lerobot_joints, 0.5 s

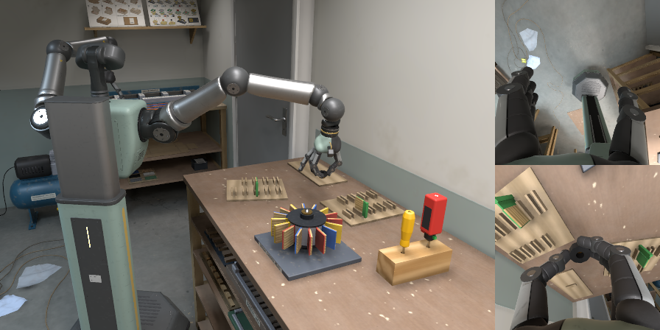R joints 24 130 -93 56 -49 72 -55, -19 -836 156, 14 6 -99, -12 99 5, 25, tips 0 -19 144, 23 8 143, 0 24 147, -23 78 145. L joints 141 12 -143 65 -84 59 -148, 606 235 277, 1 0 -100, 0 -100 0, 126, tips 0 76 145, 23 -74 147, 0 -74 147, -23 -74 147. Torso joints 632. Base. Camera -1366 -728 678, 93 11 -35, 12 -99 -1
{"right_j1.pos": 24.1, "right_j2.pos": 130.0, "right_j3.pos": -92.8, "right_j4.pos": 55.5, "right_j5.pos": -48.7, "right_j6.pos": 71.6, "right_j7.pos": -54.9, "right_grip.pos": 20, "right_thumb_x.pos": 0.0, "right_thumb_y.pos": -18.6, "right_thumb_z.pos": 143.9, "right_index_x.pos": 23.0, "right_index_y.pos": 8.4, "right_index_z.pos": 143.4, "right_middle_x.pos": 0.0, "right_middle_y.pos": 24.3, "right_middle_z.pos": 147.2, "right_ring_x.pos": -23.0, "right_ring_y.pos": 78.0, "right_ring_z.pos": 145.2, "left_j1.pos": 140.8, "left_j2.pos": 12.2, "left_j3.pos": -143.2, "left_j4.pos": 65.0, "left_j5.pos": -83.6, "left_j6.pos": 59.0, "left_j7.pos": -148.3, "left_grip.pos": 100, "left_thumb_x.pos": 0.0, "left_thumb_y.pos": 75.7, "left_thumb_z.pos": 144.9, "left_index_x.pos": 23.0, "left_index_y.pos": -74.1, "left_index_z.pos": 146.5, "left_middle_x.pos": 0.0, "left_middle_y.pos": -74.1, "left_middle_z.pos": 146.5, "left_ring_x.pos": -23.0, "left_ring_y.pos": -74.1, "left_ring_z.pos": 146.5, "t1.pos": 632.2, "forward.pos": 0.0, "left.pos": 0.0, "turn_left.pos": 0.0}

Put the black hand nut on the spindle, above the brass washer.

{"right_j1.pos": 27.1, "right_j2.pos": 131.8, "right_j3.pos": -118.6, "right_j4.pos": 51.8, "right_j5.pos": -25.4, "right_j6.pos": 82.8, "right_j7.pos": -83.4, "right_grip.pos": 8, "right_thumb_x.pos": 0.0, "right_thumb_y.pos": -2.6, "right_thumb_z.pos": 137.9, "right_index_x.pos": 23.0, "right_index_y.pos": 7.2, "right_index_z.pos": 143.2, "right_middle_x.pos": 0.0, "right_middle_y.pos": -2.7, "right_middle_z.pos": 137.2, "right_ring_x.pos": -23.0, "right_ring_y.pos": 78.6, "right_ring_z.pos": 144.9, "left_j1.pos": 140.8, "left_j2.pos": 12.1, "left_j3.pos": -143.2, "left_j4.pos": 65.0, "left_j5.pos": -83.6, "left_j6.pos": 59.0, "left_j7.pos": -148.3, "left_grip.pos": 100, "left_thumb_x.pos": 0.0, "left_thumb_y.pos": 75.7, "left_thumb_z.pos": 144.9, "left_index_x.pos": 23.0, "left_index_y.pos": -74.1, "left_index_z.pos": 146.5, "left_middle_x.pos": 0.0, "left_middle_y.pos": -74.1, "left_middle_z.pos": 146.5, "left_ring_x.pos": -23.0, "left_ring_y.pos": -74.1, "left_ring_z.pos": 146.5, "t1.pos": 632.3, "forward.pos": 0.1, "left.pos": 0.0, "turn_left.pos": 0.0}
